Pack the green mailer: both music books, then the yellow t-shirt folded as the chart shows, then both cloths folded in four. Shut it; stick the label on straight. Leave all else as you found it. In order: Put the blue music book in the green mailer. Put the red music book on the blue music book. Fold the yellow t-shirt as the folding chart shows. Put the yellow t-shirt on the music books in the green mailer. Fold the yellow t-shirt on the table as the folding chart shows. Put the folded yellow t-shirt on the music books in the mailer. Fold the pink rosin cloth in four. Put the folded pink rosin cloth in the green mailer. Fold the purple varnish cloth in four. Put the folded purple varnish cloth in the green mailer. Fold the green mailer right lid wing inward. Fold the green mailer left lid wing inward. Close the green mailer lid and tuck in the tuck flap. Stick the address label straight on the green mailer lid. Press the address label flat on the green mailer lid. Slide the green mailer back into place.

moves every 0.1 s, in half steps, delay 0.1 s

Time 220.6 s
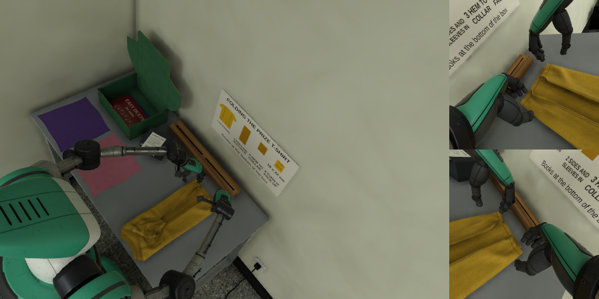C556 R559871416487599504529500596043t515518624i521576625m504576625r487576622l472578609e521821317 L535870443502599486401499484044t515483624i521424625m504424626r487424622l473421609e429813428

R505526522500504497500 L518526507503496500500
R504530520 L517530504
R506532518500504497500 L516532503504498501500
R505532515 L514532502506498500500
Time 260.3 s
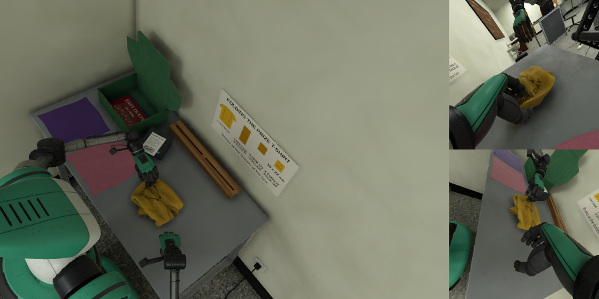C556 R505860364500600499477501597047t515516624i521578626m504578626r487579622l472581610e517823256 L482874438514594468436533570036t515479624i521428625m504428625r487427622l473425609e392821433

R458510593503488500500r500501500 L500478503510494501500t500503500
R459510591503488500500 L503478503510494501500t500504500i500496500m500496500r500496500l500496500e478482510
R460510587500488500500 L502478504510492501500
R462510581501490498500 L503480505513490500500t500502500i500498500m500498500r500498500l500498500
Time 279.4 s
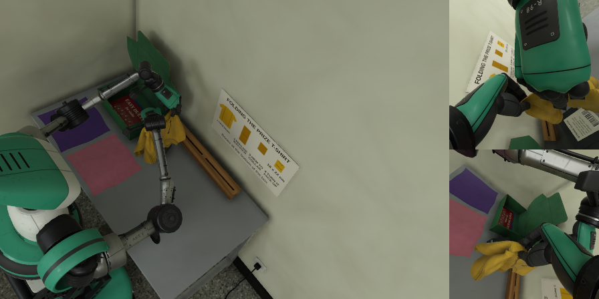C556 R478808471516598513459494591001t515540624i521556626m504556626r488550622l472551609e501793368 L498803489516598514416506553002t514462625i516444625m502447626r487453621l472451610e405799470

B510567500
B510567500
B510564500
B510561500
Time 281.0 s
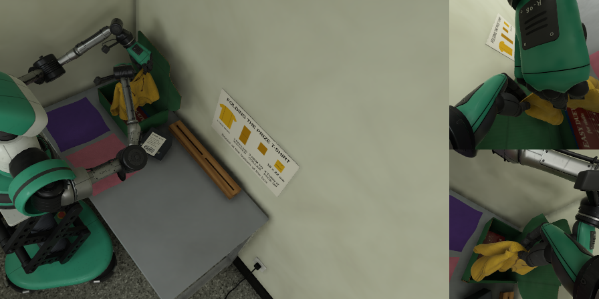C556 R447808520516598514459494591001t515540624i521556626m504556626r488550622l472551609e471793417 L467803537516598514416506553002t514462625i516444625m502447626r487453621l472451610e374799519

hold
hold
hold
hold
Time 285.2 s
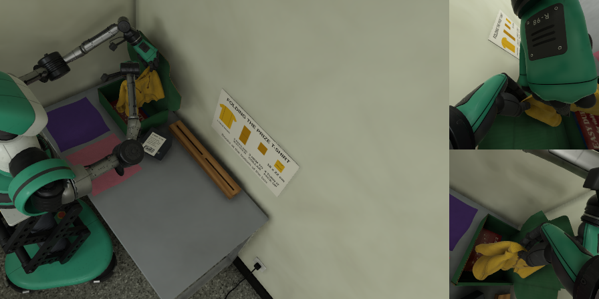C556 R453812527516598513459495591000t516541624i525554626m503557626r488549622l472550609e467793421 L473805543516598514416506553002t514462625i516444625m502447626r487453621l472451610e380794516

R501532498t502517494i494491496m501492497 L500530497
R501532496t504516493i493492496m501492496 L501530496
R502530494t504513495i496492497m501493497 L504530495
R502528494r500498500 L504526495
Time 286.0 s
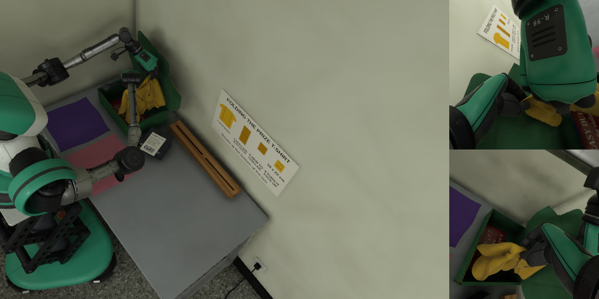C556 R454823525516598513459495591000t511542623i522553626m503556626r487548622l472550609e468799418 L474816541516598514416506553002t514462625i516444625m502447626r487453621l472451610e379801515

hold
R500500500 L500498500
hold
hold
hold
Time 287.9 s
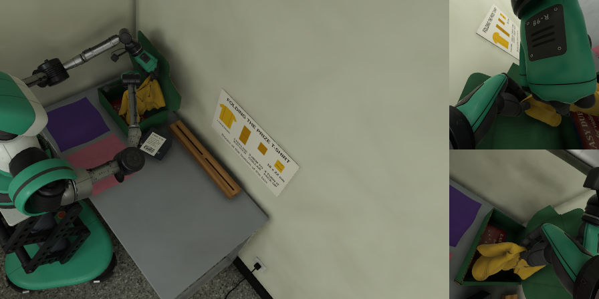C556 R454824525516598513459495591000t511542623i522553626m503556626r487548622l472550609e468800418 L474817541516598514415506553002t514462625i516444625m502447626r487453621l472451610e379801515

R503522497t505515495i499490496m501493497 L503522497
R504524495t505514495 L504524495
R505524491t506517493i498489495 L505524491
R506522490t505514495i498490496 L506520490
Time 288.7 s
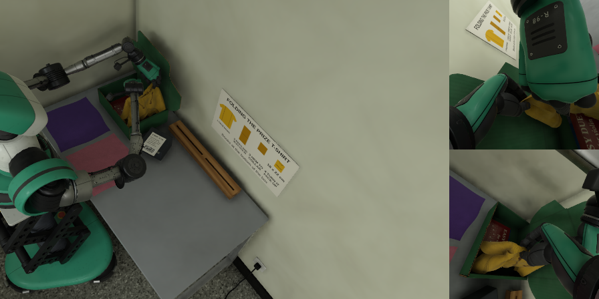C556 R459833520516598513459495591000t511542623i522553626m503556626r487548622l472550609e471805412 L479826536516598514415506553002t514462625i516444625m502447626r487453621l472451610e380805513

R521506476 L521508476
R518504476 L518506476
R517504477 L517504477
R517502477 L517504480
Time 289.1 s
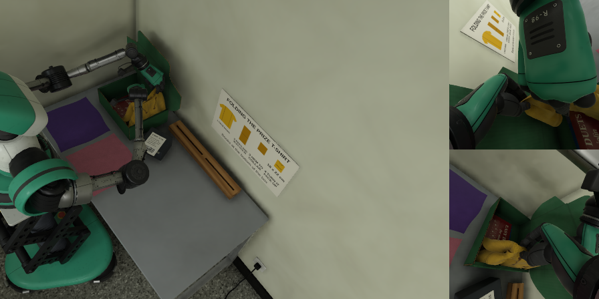C556 R462834515516598513459495591000t511542623i522553626m503556626r487548622l472550609e474806407 L483828532516598514415506553002t514462625i516444625m502447626r487453621l472451610e383806511

R516502482 L514502483
R510502488 L510502488
R504500493 L505500494
R500500497
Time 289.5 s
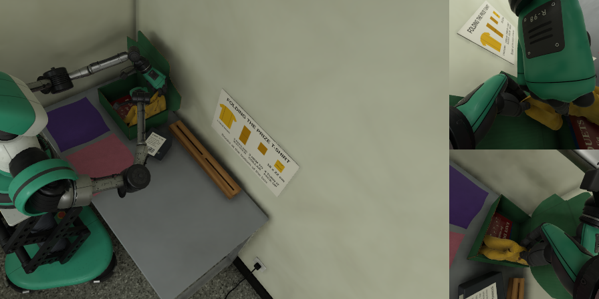C556 R465834513516598513459495591000t511542623i522553626m503556626r487548622l472550609e475806404 L485828529516598514415506553002t514462625i516444625m502447626r487453621l472451610e384806510

L500498500
hold
hold
hold
hold
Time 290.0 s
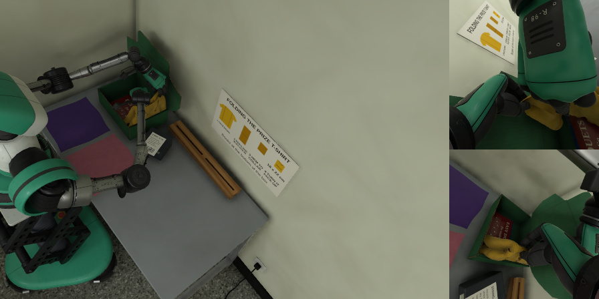C556 R465835513516598513459495591000t511542623i522553626m503556626r487548622l472550609e475806404 L485828529516598514415506553002t514462625i516444625m502447626r487453621l472451610e384806510

hold
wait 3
R498494499 L500494500
R500488497 L501488498
R501484498 L501484498
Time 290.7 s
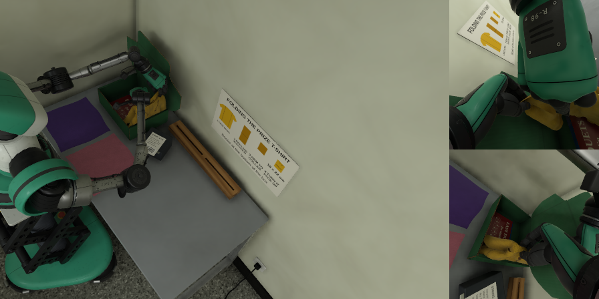C556 R465833513516598513459495591000t511542623i522553626m503556626r487548622l472550609e475806404 L485827529516598514415506553002t514462625i516444625m502447626r487453621l472451610e384806510

R501484498 L500482497
R500484497 L501484498
R498486499 L501486498
hold
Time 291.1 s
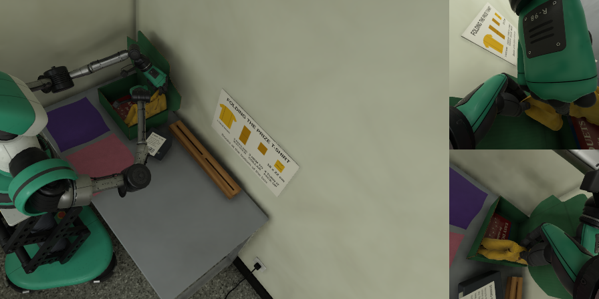C556 R465830512516598513459495591000t511542623i522553626m503556626r487548622l472550609e475805404 L486824529516598514415506553002t514462625i516444625m502447626r487453621l472451610e385804510

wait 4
L500498500
hold
hold
R495510506 L495512506
R487522515 L490526512
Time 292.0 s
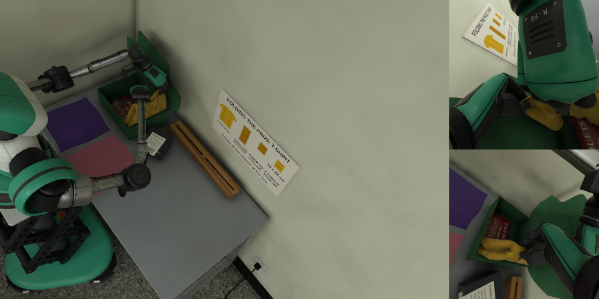C556 R465831513516598513459495591000t511542623i522553626m503556626r487548622l472550609e475805405 L485825529516598514416506553002t514462625i516444625m502447626r487453621l472451610e385804510

R478532523t505516494 L483538520
R474534530t506519492i498488495m501492496 L478542523
R469534537t506522490i498486494m501491495 L473544529
R465532541t507525488i498484493m501490495 L470542532
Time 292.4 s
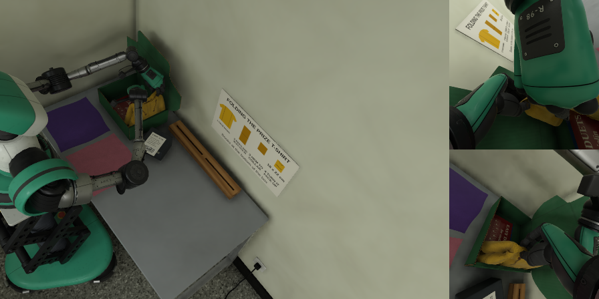C556 R458839520516598513459495591000t511543623i520554626m503556626r488548622l472550609e471807410 L480834535516598514415506553002t514462625i516444625m502447626r487453621l472451610e381809511

R461526546t508528486i499482492m501489494 L468536538
R460522547t509530484i500480491m501488494 L465532538
R462518544503500500500 L462526541
R463516540 L462522541
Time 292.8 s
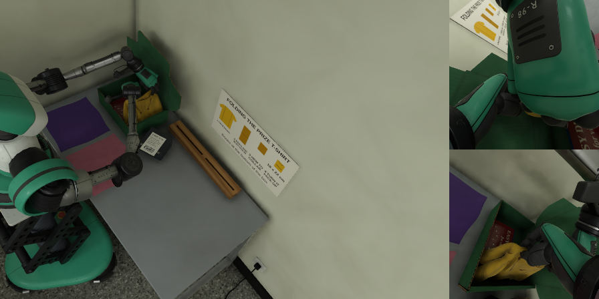C556 R451843528516598513459495591000t510543623i520553626m503556626r488548622l472550609e464807418 L474840542516598513415507553002t514462625i516444625m502447626r487453621l472451610e376812513

R466514540504500501500 L462516544
R466514540504500501500e473494529 L462514544
R469512537506498502500e479488524 L464514543
R473508532e483482520 L466512537
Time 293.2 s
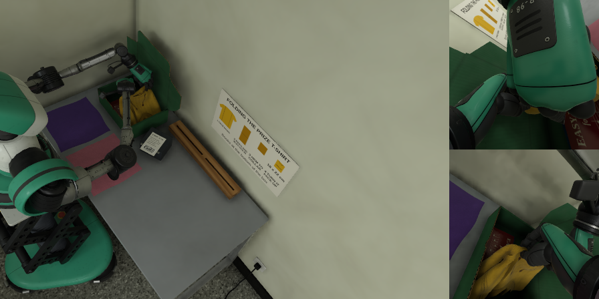C556 R444847537514598516459492591000t510543623i520553626m503556626r488548622l472550609e459806425 L465844552516598513415507553002t514462625i516444625m502447626r487453621l472451610e371812515

R481506523504500501500e488486514 L473508529
R486504517504500501500t508527487i499482492m502489495e492490509 L480504520
Rt507520491i500486494m502491496e497496503 L492502509
Rt506513495i498491496m501493497 L497500503
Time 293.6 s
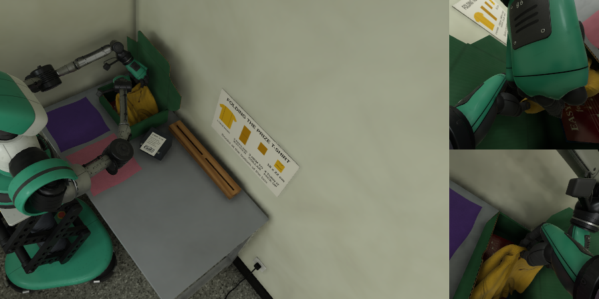C556 R441847540514598517459490590000t512543623i525551625m504556627r488548622l472550609e456804427 L462845555516598513415507553002t514462625i516444625m502447626r487453621l472451610e369812516

Ri495493497
R500500500501500498500
hold
hold
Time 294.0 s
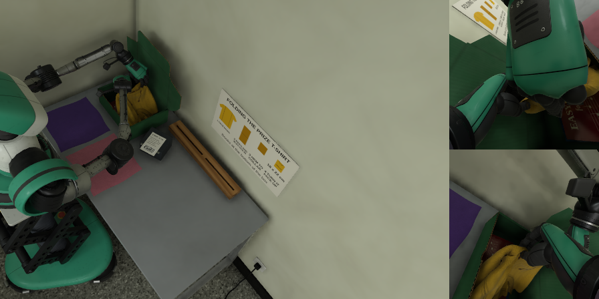C556 R441848540514597518458489590000t510543623i522553626m503556627r488548622l472550609e457804427 L462845555516598514415507553002t514462625i516444625m502447626r487453621l472451610e369812516

R498498499
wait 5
R500500500 L499500502
R497504503502500501500 L496504505
R496506505 L495506506502500501500
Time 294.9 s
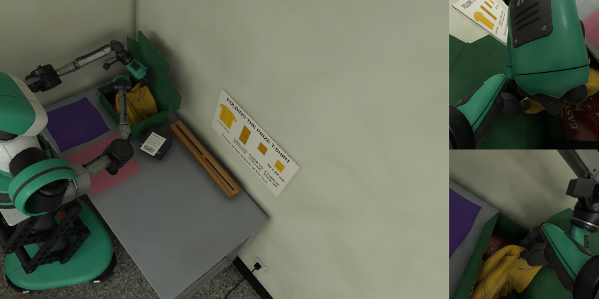C556 R441848540514597518458489590000t510543623i522553626m503556627r488548622l472550609e456804427 L462845556516598514415507553002t514462625i516444625m502447626r487453621l472451610e369812516

R495506503504500501500e502498501 L495508506
R495506503e503494500 L495506506500500503500
R496506505504498501500e502496501 L493506505500498503500
R496506505e499500502 L493506505
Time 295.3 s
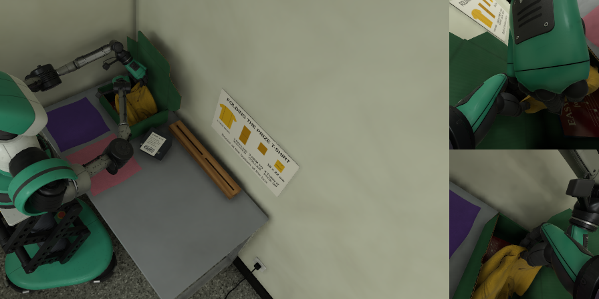C556 R440849541513597521458486590000t510543623i522553626m503556627r488548622l472550609e456804427 L461847557514598514415505553002t514462625i516444625m502447626r487453621l472451610e369811516

R496508505502500501500e499500502 L492508506502500501500
R495506503503500503500e500498503 L494506508502500501500
R495506503 L494506508
R496506505504500501500 L495506506502500501500
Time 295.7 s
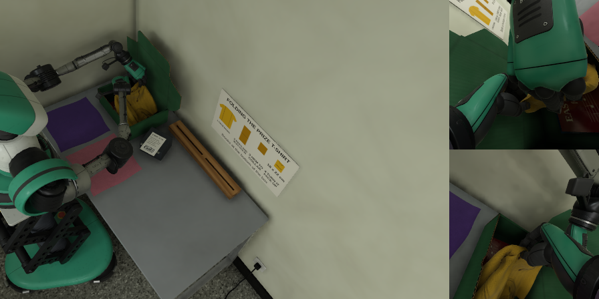C556 R439851543512597523458484589000t510543623i522553626m503556627r488548622l472550609e456803428 L459849559513598515415504552002t514462625i516444625m502447626r487453621l472451610e369812516

R495508503 L493508505502500501500
R495508503503498500500e499498502 L495508506
R496506505504498501500e500496503 L495506506500498503500
R496506505e499498502 L495506506
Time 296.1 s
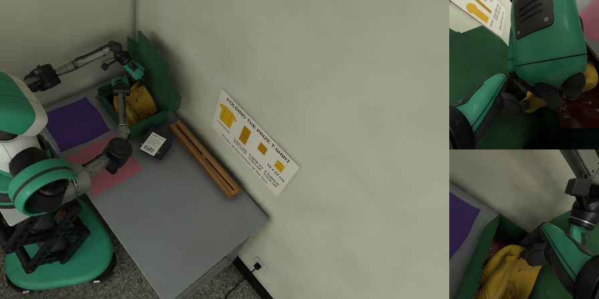C556 R438852544511596525457482589000t510543623i522553626m503556627r488548622l472550609e456804428 L458850560512598516415502552002t514462625i516444625m502447626r487453621l472451610e369811516

R497508503e499502502 L493508505503500503500
R495508503502500501500e497502500 L493508505
R496506505503500503500e499500502 L495506506502500501500
R496506505504498501500e497500500 L494506508
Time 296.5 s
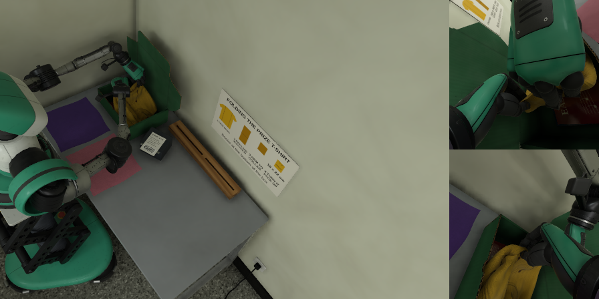C556 R437854544510596526458480588000t510543623i522553626m503556627r488548622l472550609e455804428 L457852561511598517415501552002t514462625i516444625m502447626r487453621l472451610e368812516

R497508503e497502500 L495508506500500503500
R496508502503500503500e499502502 L495508506
R496508502503500503500e499502502 L496506505503498503500
R497508503 L493508505
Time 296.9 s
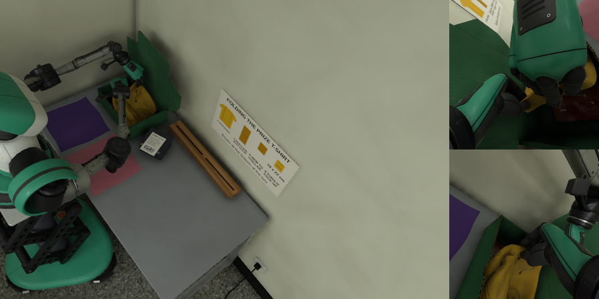C556 R436856545509595529457478588000t510543623i522553626m503556627r488548622l472550609e455804428 L455854563509598517414499552002t514462625i516444625m502447626r487453621l472451610e369811516

R495508503503500500500 L493508505502500501500
R495508503504500501500 L495508506
R496508505 L496506505502500501500
R497508503504498501500 L496508505
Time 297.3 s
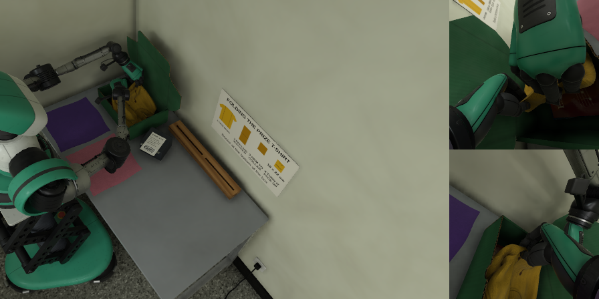C556 R436858546508595531457476587000t510543623i522553626m503556627r488548622l472550609e454805429 L454856564508598518414498552002t514462625i516444625m502447626r487453621l472451610e368812516

R496508502 L496510505500498503500
R497510500502500501500 L496510505500498503500
R497510503502500501500 L497508503
R497510503504500501500 L495510503503500503500
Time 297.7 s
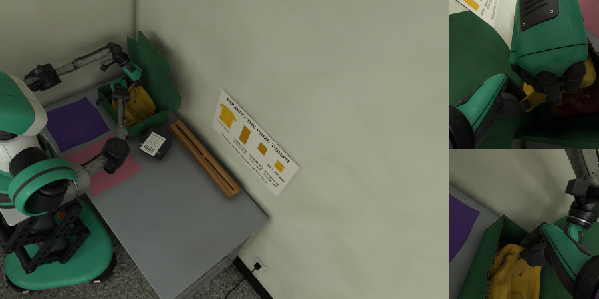C556 R435860547507594532457474586000t510543623i522553626m503556627r488548622l472550609e453807429 L454858565507598519414496551002t514462625i516444625m502447626r487453621l472451610e369811516

R497508503 L495510503
R499510502502500501500 L495510503
R497510500502498501500 L496508505500500503500
R497510500 L497510503
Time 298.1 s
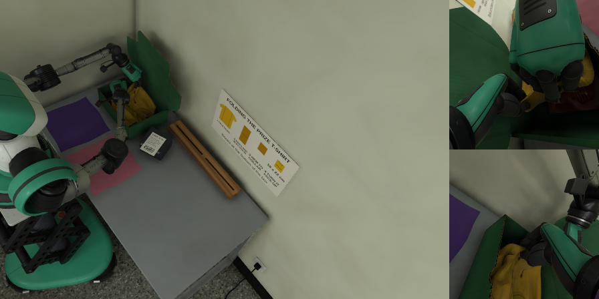C556 R434862547506594534457472586000t510543623i522553626m503556627r488548622l472550609e451808429 L452860566505598520414494551002t514462625i516444625m502447626r487453621l472451610e369812516

R499510502504500501500e499500502 L497510503502500501500
R499510502e499500502 L496512502503498503500
R499510502e499502502 L495510503
R496510502502500501500e496504502 L497508503
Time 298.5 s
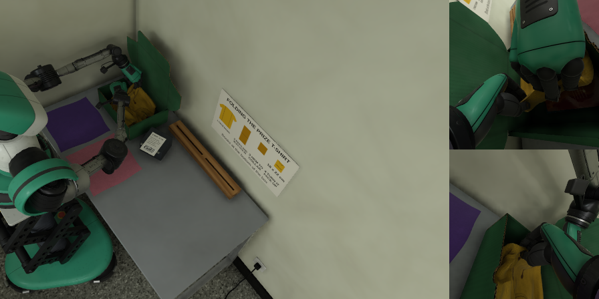C556 R434864548506593536457470585000t510543623i522553626m503556627r488548622l472550609e451809429 L452863566503598521414492550002t514462625i516444625m502447626r487453621l472451610e369812516

R497510503e493504502 L496508505502500501500
R499510502504498501500e494504500 L497508503
R497510500e494506500 L496512502500500503500
R497510500 L497510503500500503500
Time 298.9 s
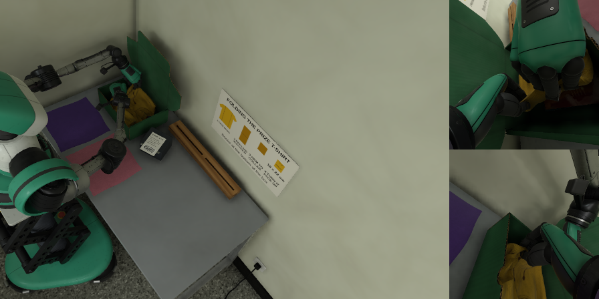C556 R433867548505593538456468584000t510543623i522553626m503556627r488548622l472550609e450810429 L451865567502598521414491550002t514462625i516444625m502447626r487453621l472451610e370812516

R496510502502500501500 L497510503
R499512502503500503500 L499510502502500501500
R499512502 L496512502502498501500
R497510500503500500500 L497510503503498503500
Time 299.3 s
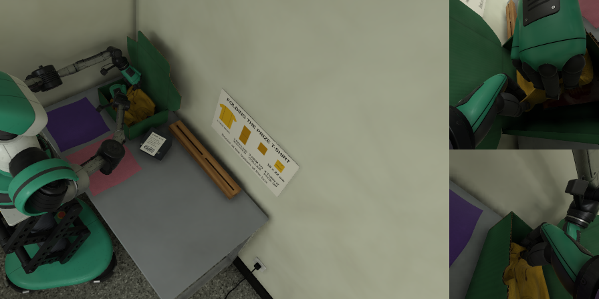C556 R433869549504592539457466584000t510543623i522553626m503556627r488548622l472550609e448812429 L451867568501598522414490550002t514462625i516444625m502447626r487453621l472451610e370812515

R497510500503500500500 L496510502
R497512500 L499510502502500501500
R499510502502498501500 L497512503500500503500
R497510503503498503500 L497510503
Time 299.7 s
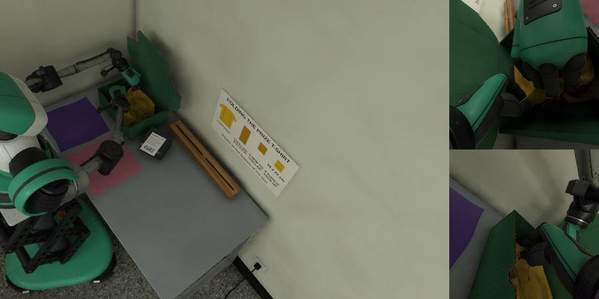C556 R433871549503591540456465583000t510543623i522553626m503556627r488548622l472550609e446813430 L450870569499597523414488549002t514462625i516444625m502447626r487453621l472451610e371812515

R499512502 L496510502502500501500
R497512500503500500500e495502503 L496510502502500501500
R497510500503500500500e496500502 L497510503
R499510502503500500500e493502502 L499510502502498501500
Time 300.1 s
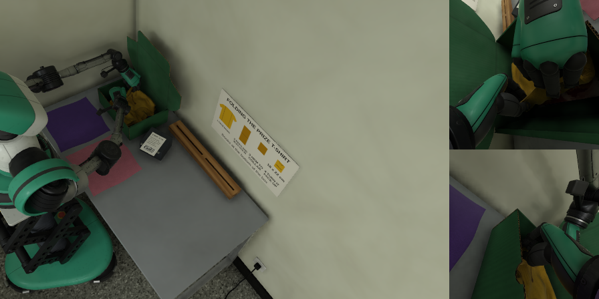C556 R432874549502591542456463582000t510543623i522553626m503556627r488548622l472550609e444814430 L449872569498597524414487549002t514462625i516444625m502447626r487453621l472451610e372811515

R499510502 L499510502503498503500
R499512502502500501500 L496510502
R497510500503500503500 L497508503502500501500
R498508499 L496508502
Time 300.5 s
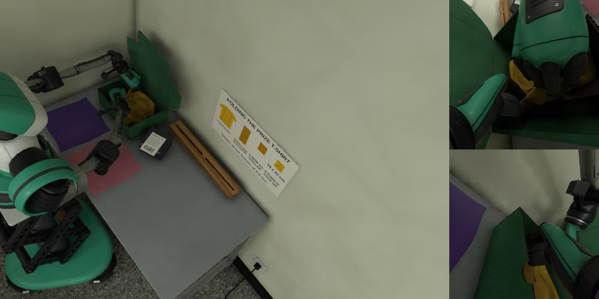C556 R432876550501590543456462581000t510543623i522553626m503556627r488548622l472550609e442816431 L449874570497597525414485548002t514462625i516444625m502447626r487453621l472451610e372812514

R500502500 L500502500
L500500500
hold
hold
Rt506510497i499493497m501494497r500501500l500502500 Lt505469486i503517493m503508496r500498500l500498500
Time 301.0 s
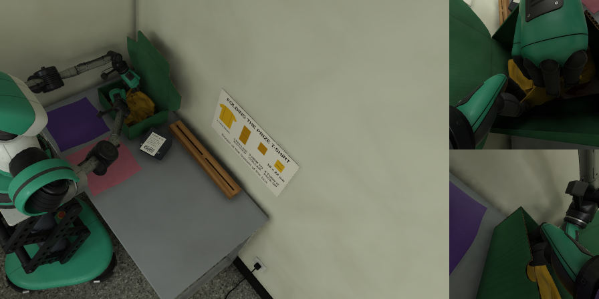C556 R432876550501590544457461581000t510543623i522553626m503556627r488548622l472550609e441816431 L449874570497597525414485549002t514462625i516444625m502447626r487453621l472451610e373812514

Rt505501500i499499499m501498498r500506500l499506501 L501500498t503485494i504508497m502502498r500493501l498492501
Rt505494501i499505500m501502499r500510500l500509500 Lt501500498i504499499m502496499r500489501l500491500
Rt504492501i499505500r500510500 Lt500503499i503497500m501496499r500490500l500491500
Rt504493501i500505500r500506499l500506500 Li502497500m501496499r501494500l501496499
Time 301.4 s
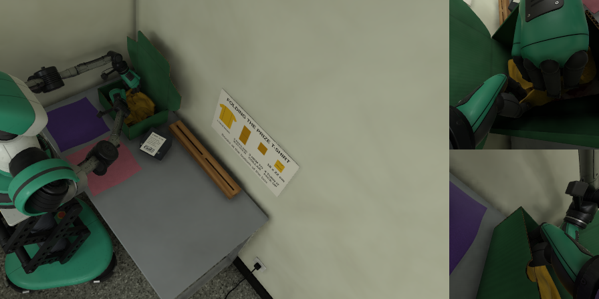C556 R432876550501590544457461581004t514538624i521557626m504558626r487557622l472557609e441816431 L449875570497597525414485548007t515464624i520442625m504443625r487443622l472442610e373812514

R500500500i500502500l500504500 Ll500497499
Rt500499500 Lm500499500
Rt499499500i500501500m500501500r500501500l501502500 Lt500502500i500498500m499498501r500498500l500496500
Rt499497500i500504500m500504500r500504500l500504500 L501498498t500505500i499497500m499497501r500496500l500495500
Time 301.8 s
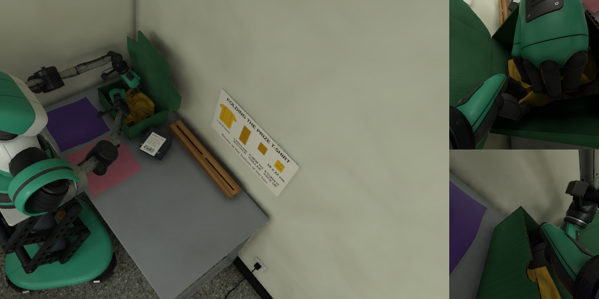C556 R432876550501590544457461581009t515534624i521559626m504559626r487559621l472561609e441816431 L449875570497597525414485548011t515466624i522440625m504440625r488440622l472439609e373812514

R500500500t500499500i500501500m500502500r500501500l500501500 L503500497t500503500i499499500m500499500r500498500l500497500
Rt500494500i500506500m500506500r500506500l500506500 Lt500506500i500494500m500494500r500494500l500494500
Rt500499500i500501500m500501500r500501500l500501500 L501500496t500501500i500498500m500498500r500498500l500498500
R502494501t500494500i500506500m500506500r500506500l500506500e509490502 L501494496t500505500i500494500m500494500r500494500l500495500
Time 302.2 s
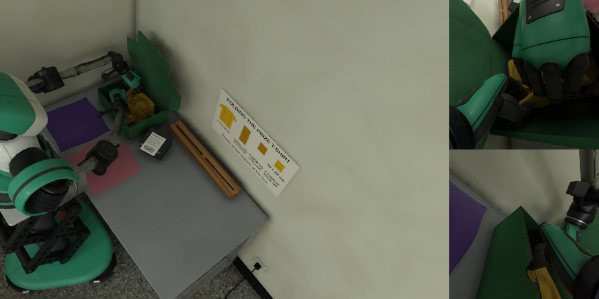C556 R432876550501590544457461581018t515530624i521564626m504564626r487564621l472566609e441816431 L449875569497597525414485548021t515471624i521435625m504435625r488435622l472433609e373812514

R502486501498500499500t500499500i500501500m500501500r500501500l500501500e516486500 L501486496t500501500i500499500m500499500r500499500l500499500
R503472500497500497500t500494500i500505500m500505500r500505500l500505500e525480498 L500474497t500504500i500496500m500496500r500496500l500496500
R498462499496500499500t500499500i500501500m500501500r500501500l500501500e531474498 L500464497498500499500t501501500i500499500m500499500r500499500l500499500
R500454500496502499500t500496500i500503500m500504500r500504500l500504500e533464499 L501456496497500497500t501503500i500497500m500497500r500497500l500497500
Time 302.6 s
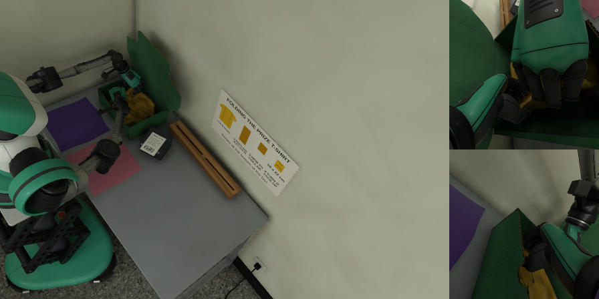C556 R432871550502591542456463582026t515527624i521568626m504567626r487568621l472570609e445812431 L449869568497597525414485549027t515474624i521432625m504432625r488432622l472430609e370813515

R501454498494502498500t500499500i500501500m500501500r500501500l500501500 L502454494497502497500t500501500i500499500m500499500r500499500
R506448492493502499500t500497500i500502500m500502500r500502500l500502500 L502448494498502496500t500502500i500498500m500498500r500498500l500498500
R511446483490504499500t500499500i500501500e543462489 L504446493497502495500
R517444477490508499500t500498500i500501500m500502500r500501500l500502500e545468481 L502446491497500495500l500499500e484490513
